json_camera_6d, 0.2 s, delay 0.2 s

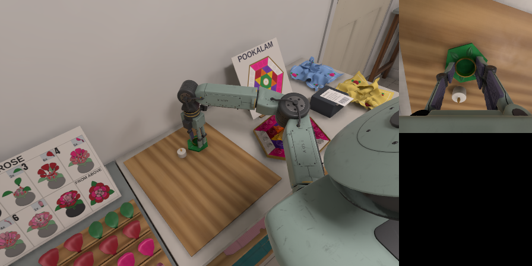R -11 29 1034, 12 72 68, 78 36 -51, 43. Base. Camera 761, -12 -72 -68
{"arm": {"position": [-0.011, 0.029, 1.034], "rotation": [0.614, -0.595, 0.519, 0.780, 0.359, -0.512], "gripper": 0.043}, "base": [0.000, 0.000, 0.000]}

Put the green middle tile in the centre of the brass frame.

{"arm": {"position": [-0.014, 0.009, 1.016], "rotation": [0.614, -0.594, 0.520, 0.781, 0.360, -0.511], "gripper": 0.033}, "base": [0.000, 0.000, 0.000]}
